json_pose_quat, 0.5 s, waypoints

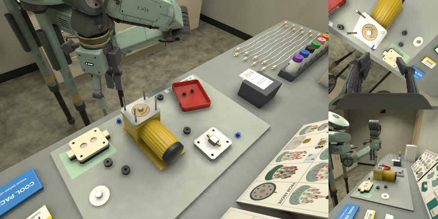R 540 -243 214, 0 0 -100, 39 -92 0, 68. Base. Camera 879 -473 574, -38 56 -74, 81 58 2
{"arm": {"position": [0.540, -0.243, 0.214], "rotation": [0.001, 0.980, 0.197, -0.002], "gripper": 0.068}, "base": [0.000, 0.000, 0.000]}

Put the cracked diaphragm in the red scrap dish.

{"arm": {"position": [0.581, -0.172, 0.197], "rotation": [0.000, 0.993, -0.120, -0.003], "gripper": 0.032}}
